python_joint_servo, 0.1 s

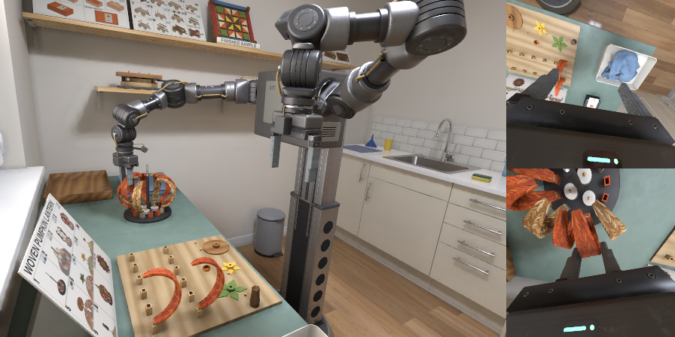R joints 87 28 -120 53 -63 17 94, 630 -389 190, -1 0 -100, -42 91 0, 36. L joints 138 57 -133 117 -79 21 142, 432 430 443, 0 0 -100, 0 100 0, 110. Torso joints 877. Base. Camera 844 891 598, -54 -80 -25, -84 54 7
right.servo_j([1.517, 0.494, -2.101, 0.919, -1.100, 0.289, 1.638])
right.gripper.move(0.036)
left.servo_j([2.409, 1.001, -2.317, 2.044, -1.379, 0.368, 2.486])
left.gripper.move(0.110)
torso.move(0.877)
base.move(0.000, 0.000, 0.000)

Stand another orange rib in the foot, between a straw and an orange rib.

right.servo_j([1.501, 0.485, -2.104, 0.897, -1.089, 0.293, 1.631])
right.gripper.move(0.026)
